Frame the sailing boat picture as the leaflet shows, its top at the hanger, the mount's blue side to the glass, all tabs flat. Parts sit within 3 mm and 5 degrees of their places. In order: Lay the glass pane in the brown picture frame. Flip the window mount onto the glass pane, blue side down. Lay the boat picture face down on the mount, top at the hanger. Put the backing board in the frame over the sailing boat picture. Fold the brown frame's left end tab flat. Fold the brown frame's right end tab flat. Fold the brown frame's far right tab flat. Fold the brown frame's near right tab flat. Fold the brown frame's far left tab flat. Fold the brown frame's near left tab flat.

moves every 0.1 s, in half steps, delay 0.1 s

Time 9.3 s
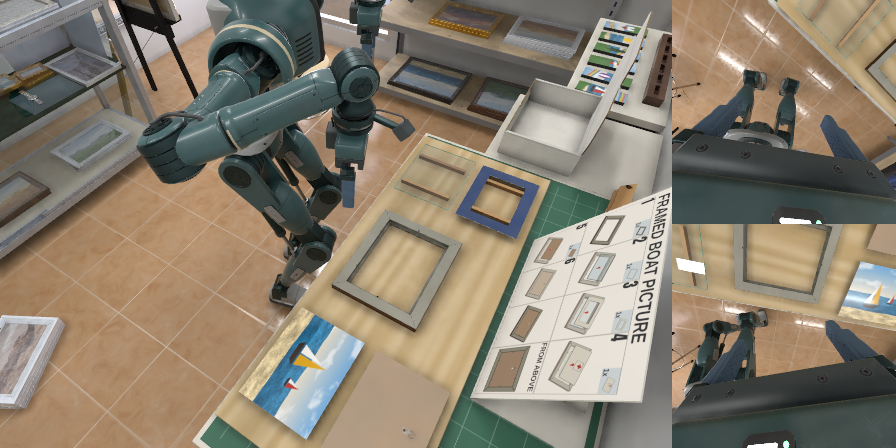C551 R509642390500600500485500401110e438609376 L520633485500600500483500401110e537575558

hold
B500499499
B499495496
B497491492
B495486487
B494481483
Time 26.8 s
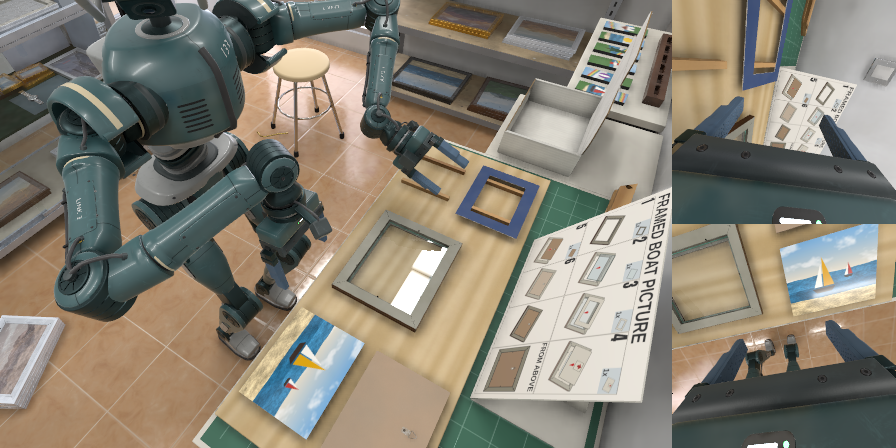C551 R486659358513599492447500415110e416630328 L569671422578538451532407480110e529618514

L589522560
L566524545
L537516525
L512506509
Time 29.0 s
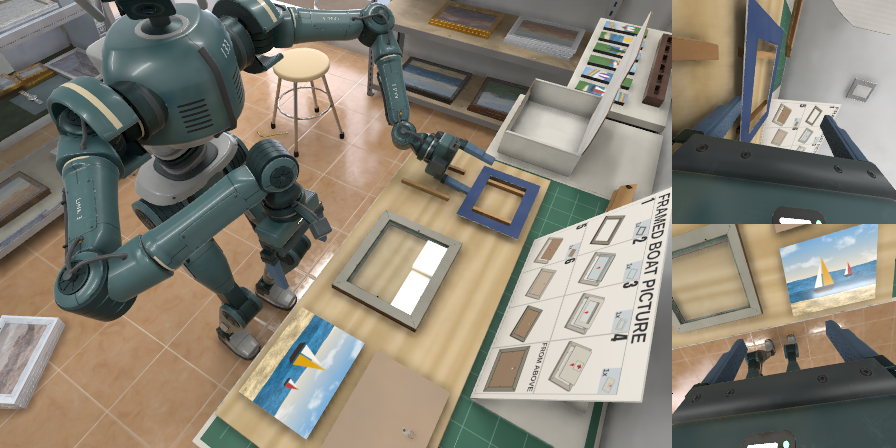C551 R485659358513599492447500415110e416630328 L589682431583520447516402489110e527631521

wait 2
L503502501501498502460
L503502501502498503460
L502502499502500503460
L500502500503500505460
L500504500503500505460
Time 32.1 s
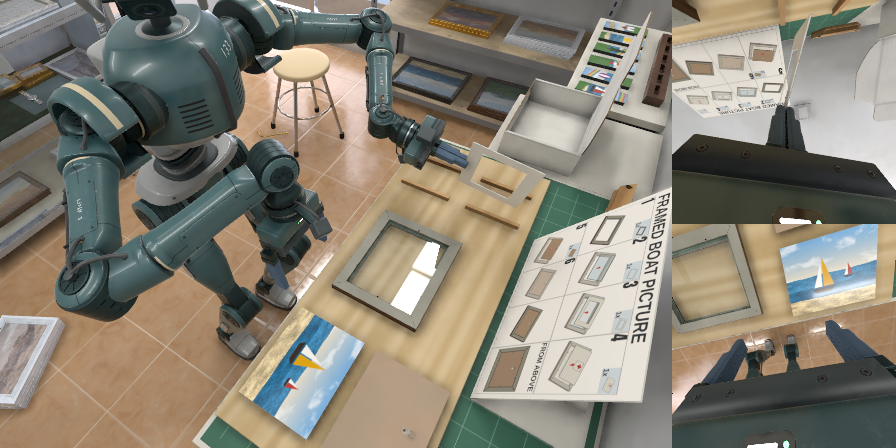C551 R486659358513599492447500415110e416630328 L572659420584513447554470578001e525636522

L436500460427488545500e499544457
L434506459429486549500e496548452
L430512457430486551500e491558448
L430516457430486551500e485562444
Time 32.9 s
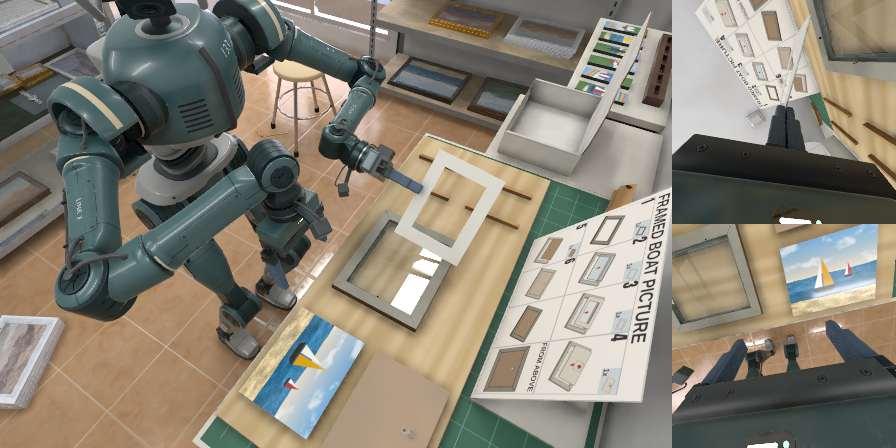C551 R486659358513599492447500415110e416630328 L543663403583520449516580557001e521659502

L425540455446484546500
L427536456459486537500e450552443
L434532459475490525500e458536445
L440528462490496515500
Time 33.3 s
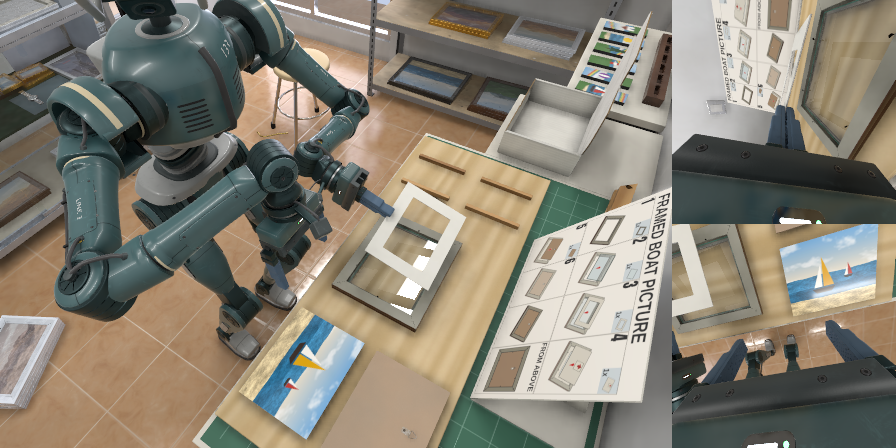C551 R486659358513599492447500415110e416630328 L528671393582529450480596522001e509674489

L455522472
L470512483
L486506492501500502500
L495502496
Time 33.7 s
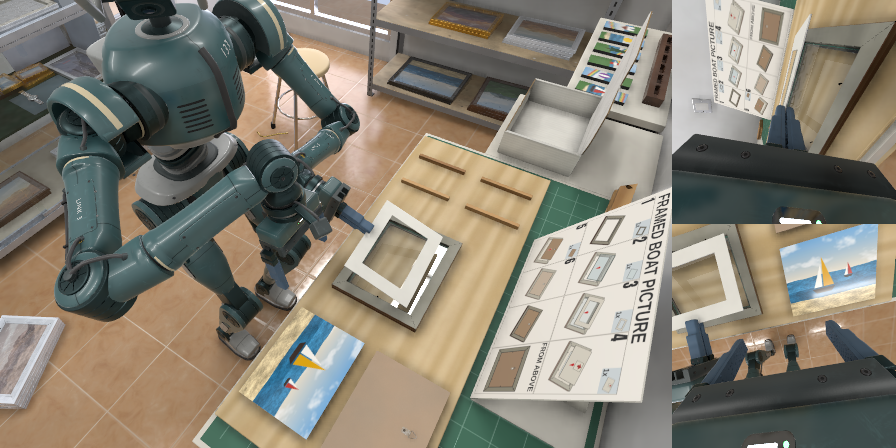C551 R486659358513599492447500415110e416630328 L518676387581532450473595517001e503677481

hold
hold
hold
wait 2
L509506504500502500500
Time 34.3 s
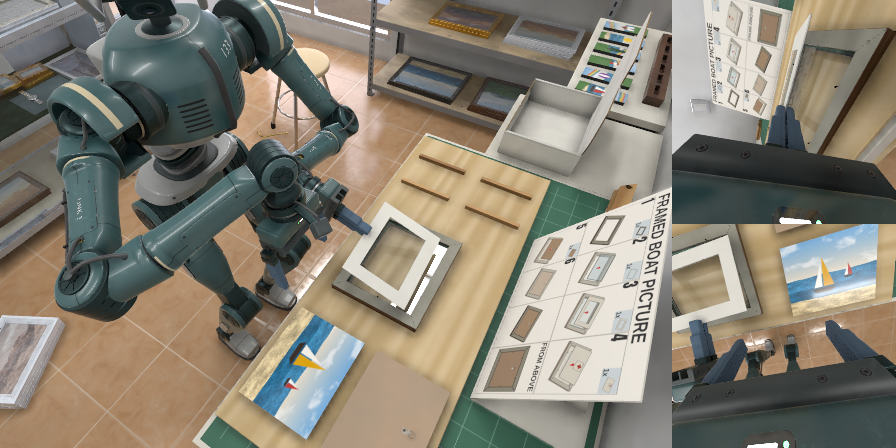C551 R486659358513599492447500415110e416630328 L517676387580533450472594517001e503678480

L518512508498506501500
L522514511498506501500
L519514510498506501500
L512520505
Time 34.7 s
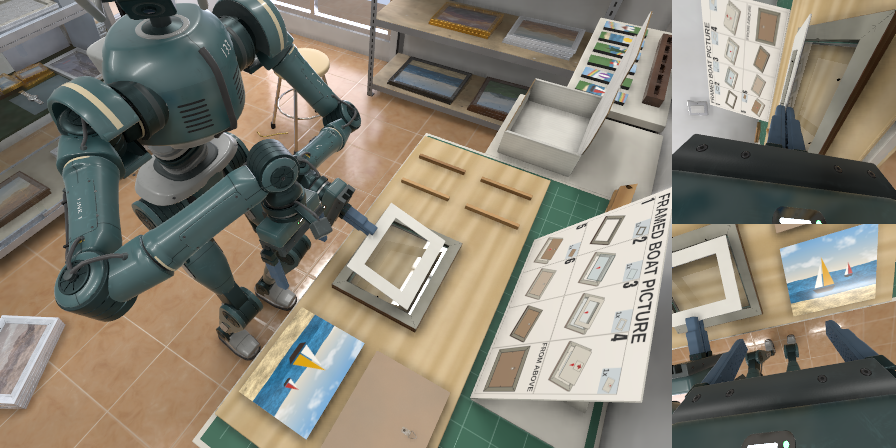C551 R486659358513599492447500415110e416630328 L521678388578533447472595517001e505677484

L507526501
L504524500
L503516498
L503508498
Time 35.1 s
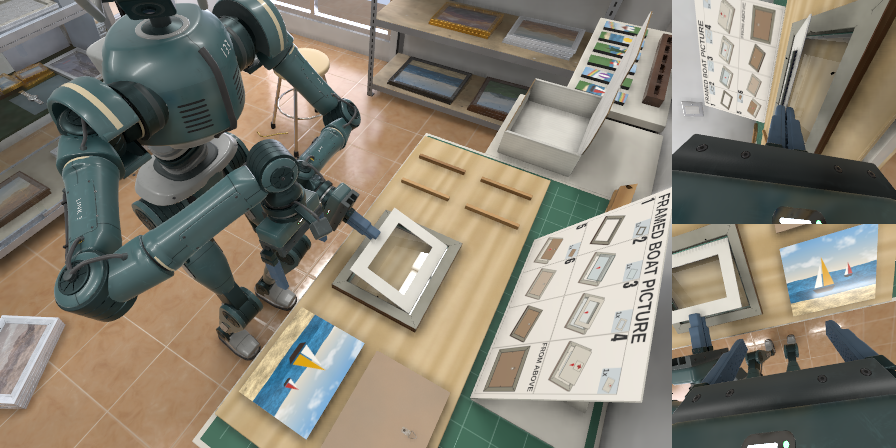C551 R486659358513599492447500415110e416630328 L523683389578533446472595517001e505678488

L503504496500500500510
L503504498504500503508
L502504499506500506511
L500504500505500509500
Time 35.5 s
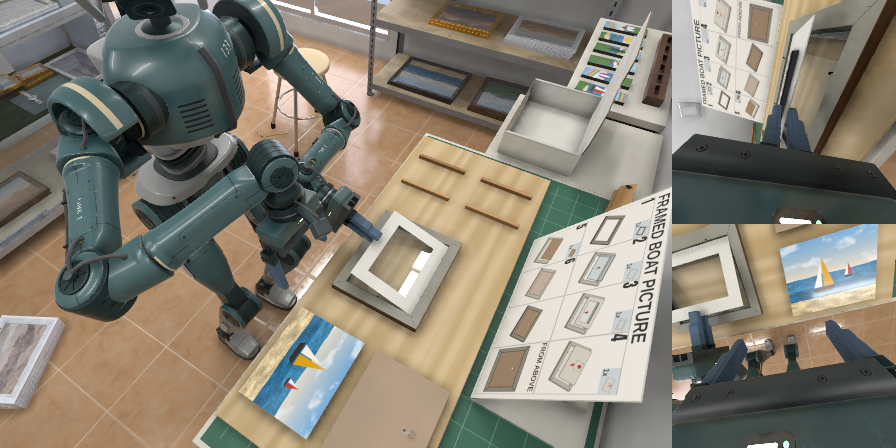C551 R486659358513599492447500415110e416630328 L523684388577534447471594519008e504678487

L498504501505500509500
L498504501504500507500
L500502500
hold
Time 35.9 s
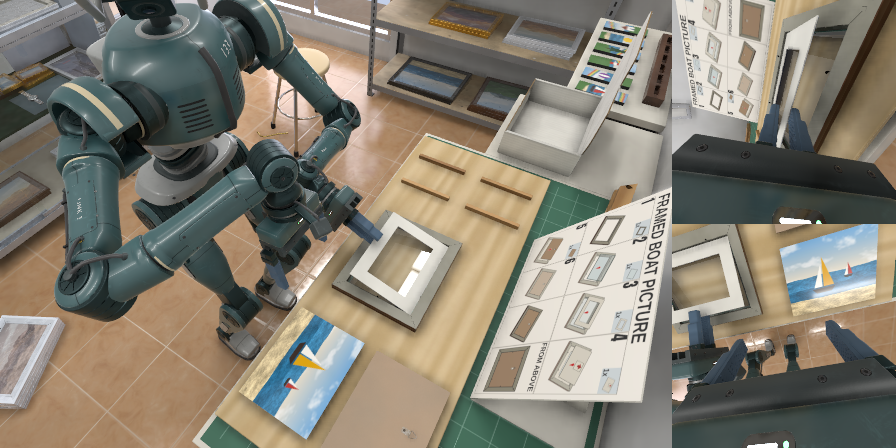C551 R486659358513599492447500415110e416630328 L523685388575540448466592522015e505678487

hold
hold
L499502498501500502503
L499504498502500503512
L501506497505500509500
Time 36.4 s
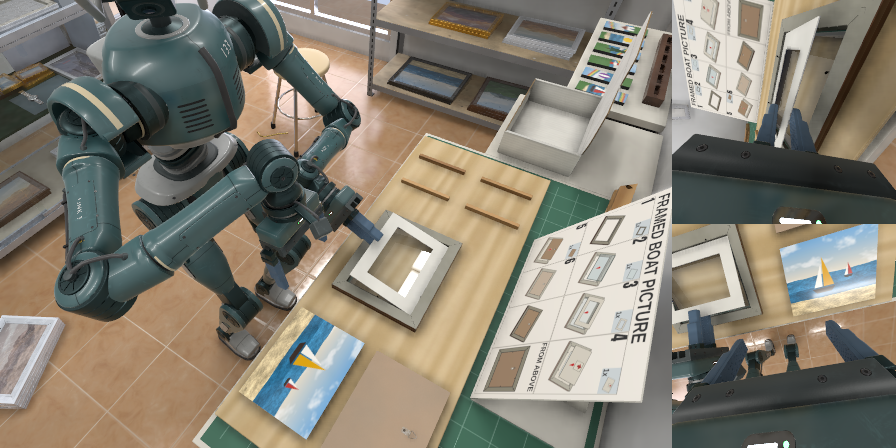C551 R486659358513599492447500415110e416630328 L523685388575541448465591522022e505678486

L502508499507500512508
L501510497507500512500
L501510497508500510500
L500506500506500506500
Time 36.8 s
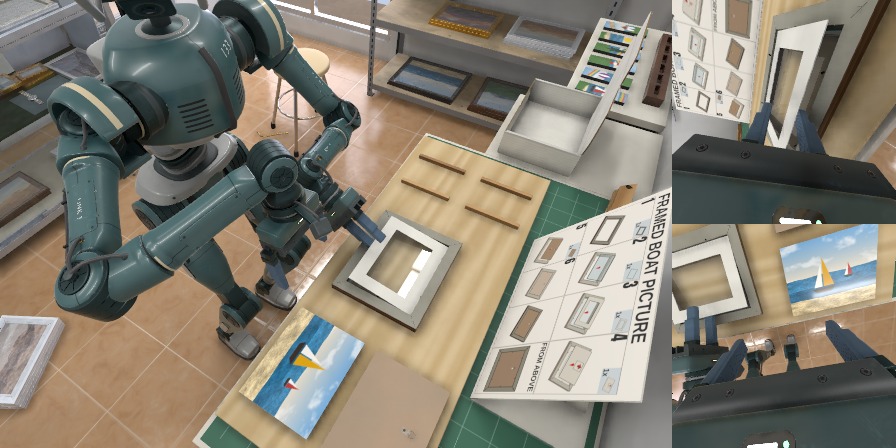C551 R486659358513599492447500415110e416630328 L523687387571549450458587526035e505677485

L497502504502500503500
L492498507
L488496507
L484492509
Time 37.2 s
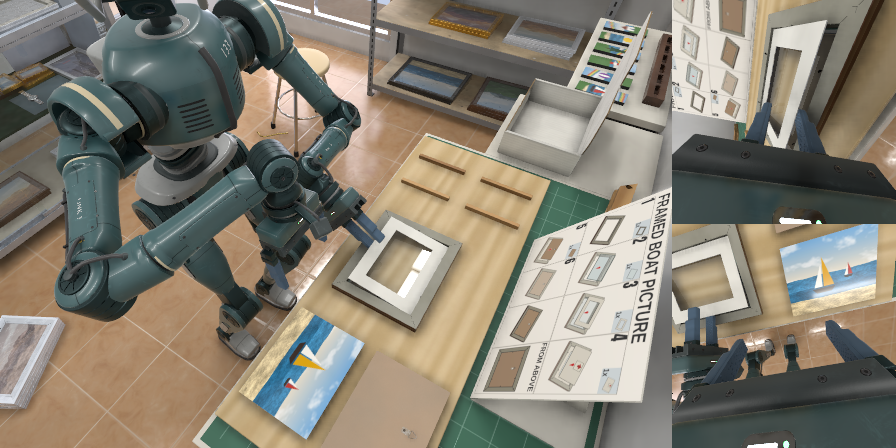C551 R486659358513599492447500415110e416630328 L522687388570551451457586528035e505677485

L483490510
hold
L497498502
hold
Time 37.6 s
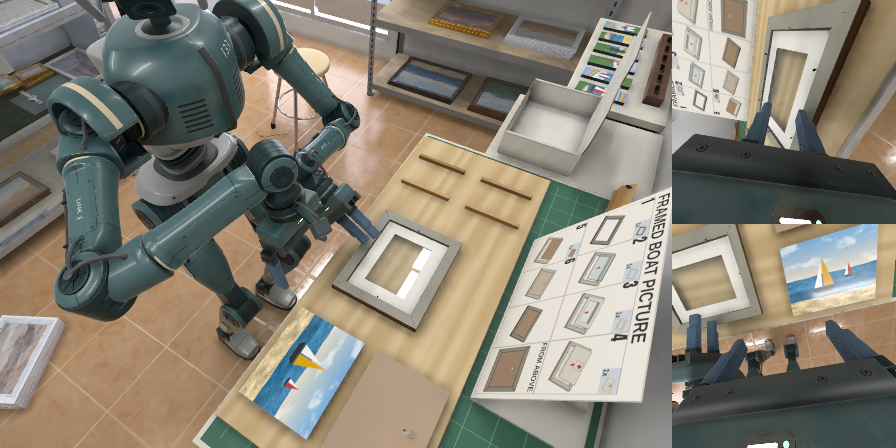C551 R486659358513599492447500415110e416630328 L520686390570551451457586528035e504678485

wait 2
R502502503502498499500
R503504510503496498500e494496497
R503506517507494496500e491492496
R504508523511490496500e491490496
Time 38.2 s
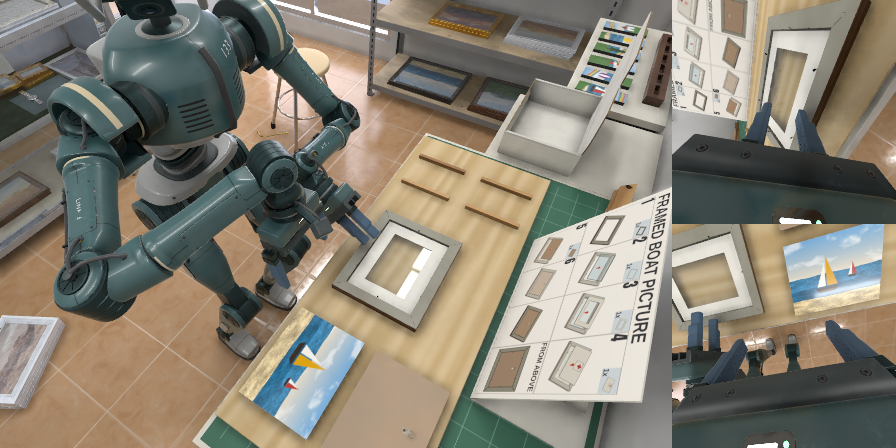C551 R486660359514599494449502414110e416629328 L520686390570551451457586528035e504678485

R506510531515486494500e488494495 Le506496499
R505512538518484492500e483492494
R503512546522484490500e477490492
R502512554525484488500e481488495
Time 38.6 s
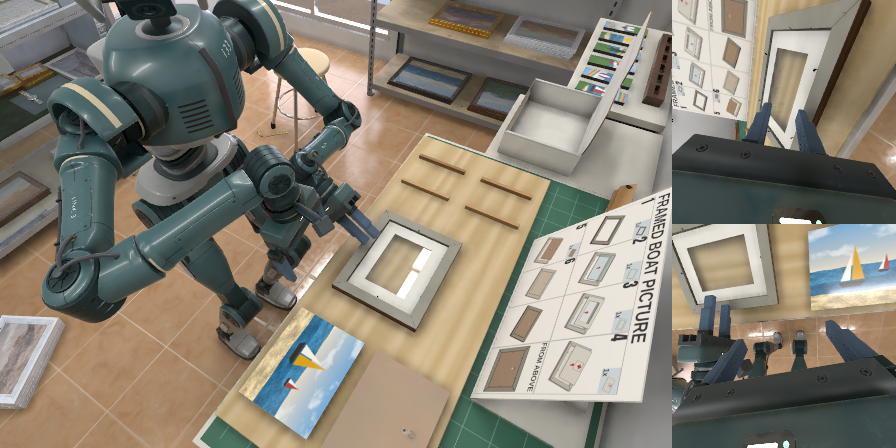C551 R487662366519598507458514411110e413628327 L520686390570551451457586528035e505677485

R503510558529484486500e476490493
R502508561533484486500e473484492
R498502563537486484500e468482492
R499494564539490480500e467488493
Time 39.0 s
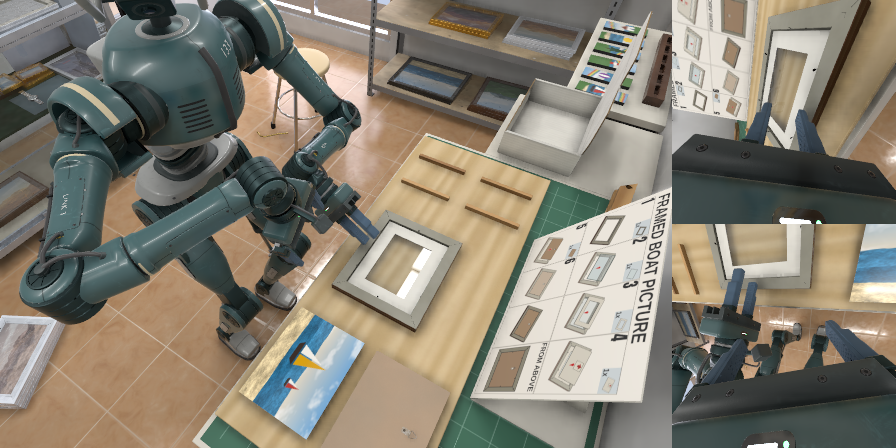C551 R487664378526592530471538412110e408625326 L520686390570551451457586528035e505677485

R500488562541496479500e464484493
R503482558543500478500e465486494
R507472549545506477500e462486494
R510466538546514476500e460488495
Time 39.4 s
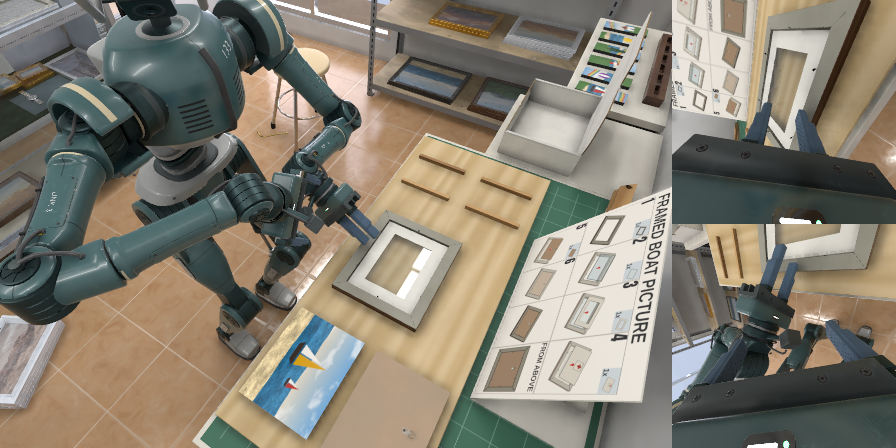C551 R487661391538574556480566427110e401622324 L520686390570551451457586528035e505677485

R514462522545522475500e457490497 Le500498500
R519460505544530476500e456490499 Le502498499
R524460486539536476500e457492501
R525464468536542478500e456494504
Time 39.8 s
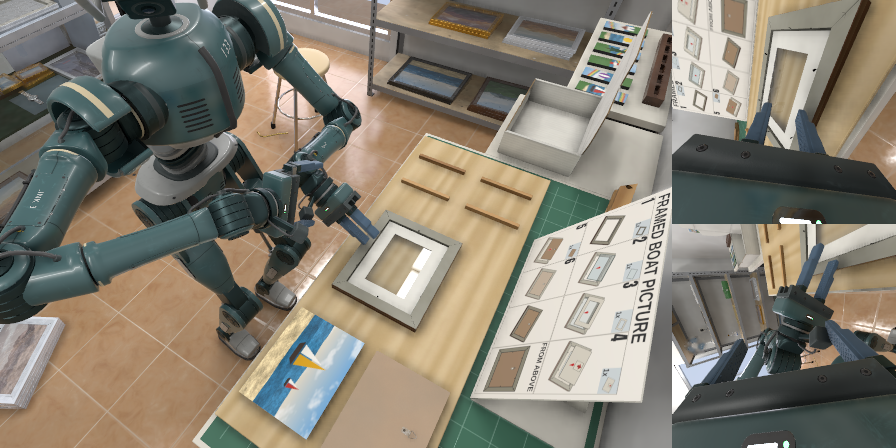C551 R490653395559545567483588456110e392619324 L520686390570551451457586528035e505677485

R524470448532548480500e456494504 Le502500499
R520478429530554483500
R514488414525558488500e460496506
R505498406520560491500e463496507
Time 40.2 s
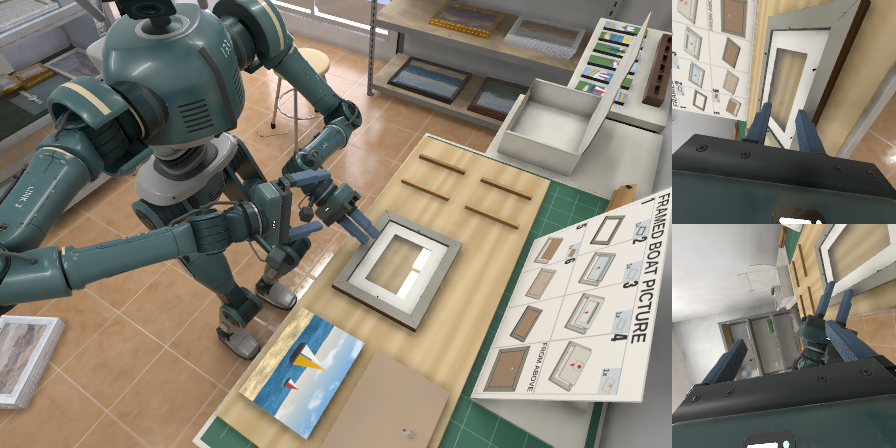C551 R495647382585522548485597483110e383618324 L520686390570551451457586528035e505677485

R494512398516562496500e463500507
R483522395512562500500 L500500500
R470530397510560506500
R461536405508556510500
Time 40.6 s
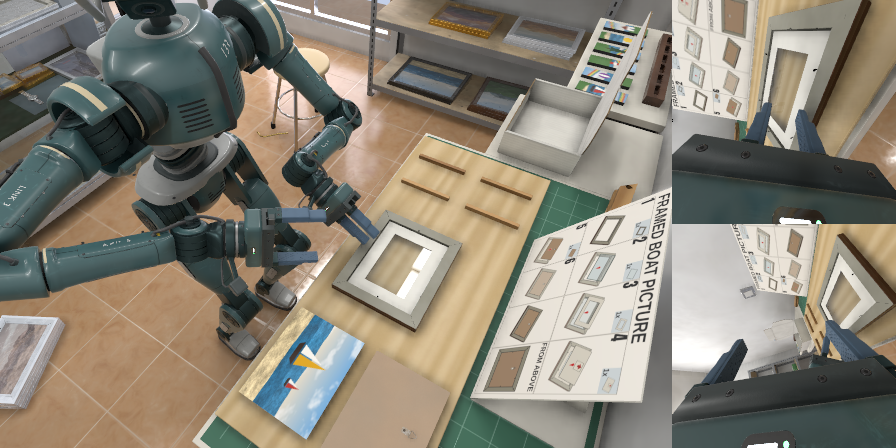C551 R493650361598517508483599501110e375618326 L520686390570551451457586528035e505677485

R453540412504552511500
R449542421502548512500e477502508
R447542433502542515500e481498506 Le497504499
R448538444502536515500e483500507
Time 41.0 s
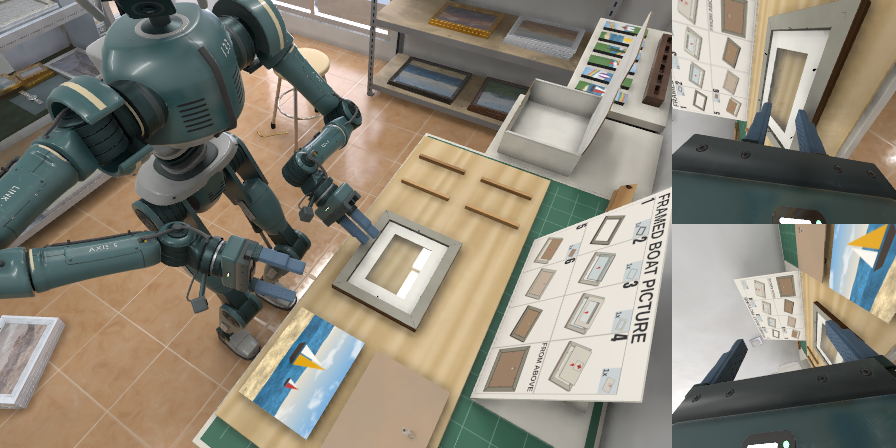C551 R482659343593526473477597512110e368619327 L520686390570551451457586528035e505676485

R451536454502532515500
R455530465501526513500
R463524475501520511500
R474516482501514506500
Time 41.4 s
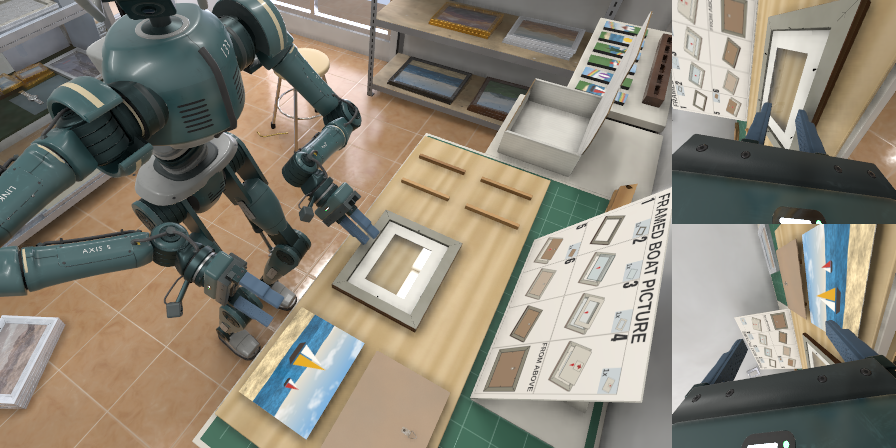C551 R472666334582535455470594518110e364619329 L520686390570551451457586528035e505677485

R486508492500508504500
R494504497
R500500500
hold
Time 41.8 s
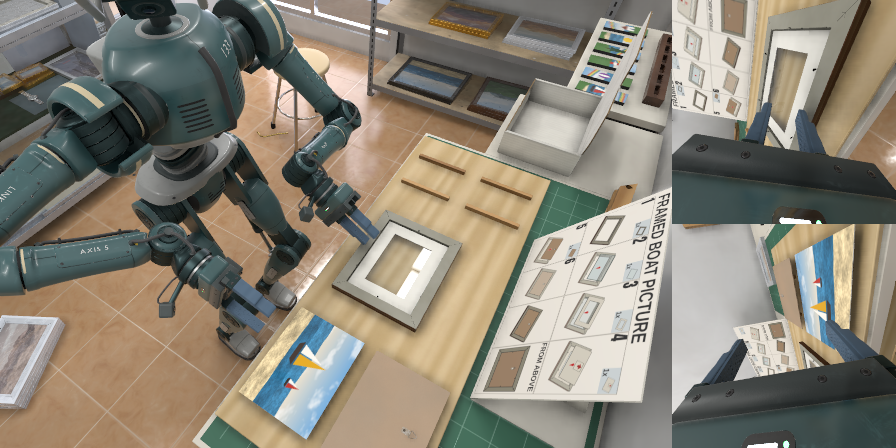C551 R470668333579537451468593520110e363620329 L520686390570551451457586528035e505677485

hold
R500506500 L507484517491498517513
R500514500 L515466535480496534525
R500526500 L525452553470490553500
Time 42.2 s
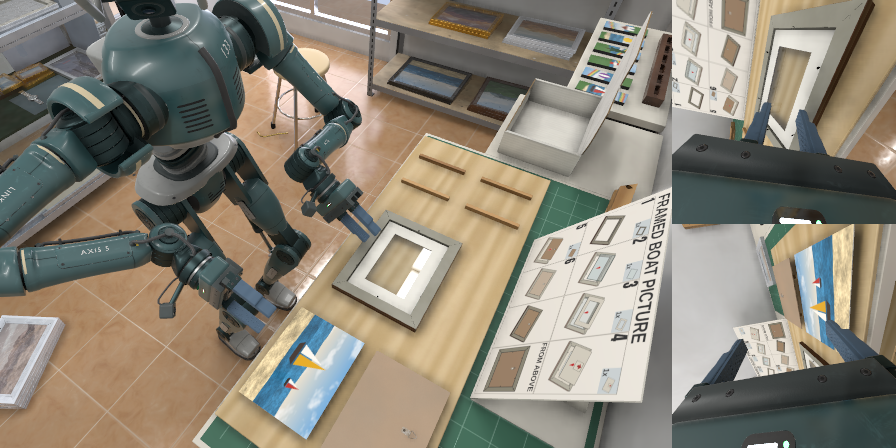C551 R470668333579537451469593520110e363620329 L520683392567554449450583523041e505677487

R500532500 L529446564468482566527
R502530499e514510497 L529446569469472572500
R500520500e509510500 L526448568475464574522
R500510500e503508501 L523452565485456572500
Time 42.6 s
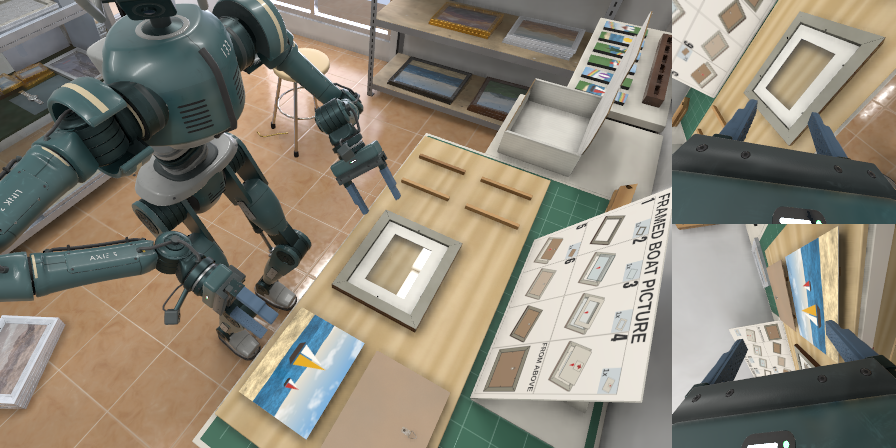C551 R470674333579537451468593520110e366621328 L526673405545569444415553497076e507677497

L519454563495446569517e522474478
R499502498 L513460557504436564500e548448480
L512464555514430558516e565422489
R500500500 L509466552524424551500e581384510
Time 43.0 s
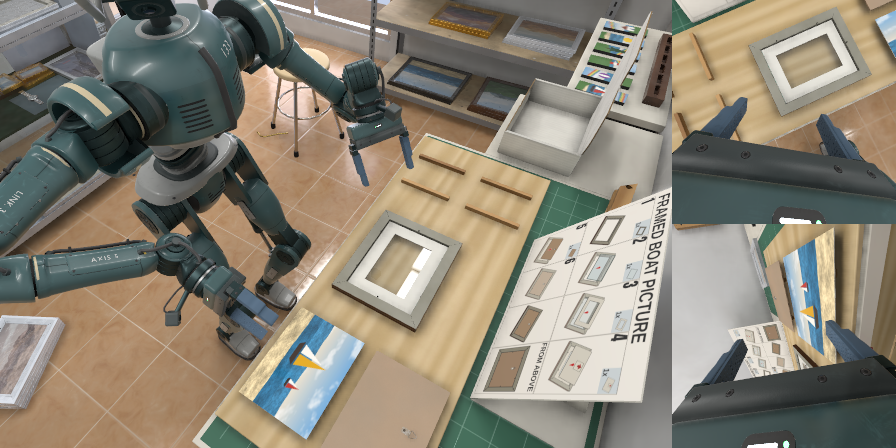C551 R470675332579537451469593520110e366622328 L530663418527586456409508459102e511672495

L507470549531422543500e582356528
L504480544532432533500e561368528
L502490533526448522500e535404513
L501496518513472511500e516450507
